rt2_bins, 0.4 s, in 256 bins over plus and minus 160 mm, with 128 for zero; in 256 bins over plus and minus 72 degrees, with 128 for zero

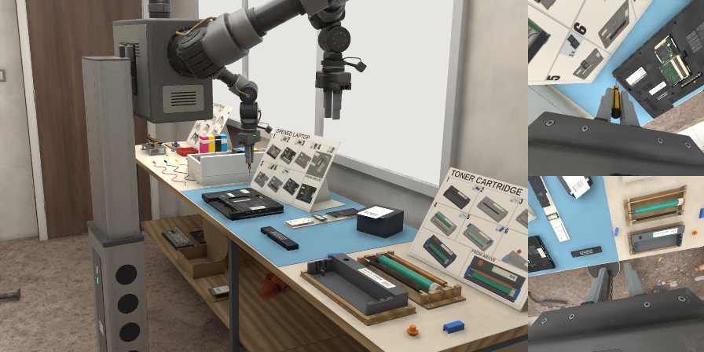R 448 -291 1241, 0 0 -100, -1 -100 0, 30. L 568 453 954, 0 -1 -100, -85 -53 0, 14. Base. Camera -498 -1609 1457, 47 85 -24, 88 -48 0

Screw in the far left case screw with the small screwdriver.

0 128 128 128 128 128 128 186 128 128 128 128 128 104 255 128 128 128
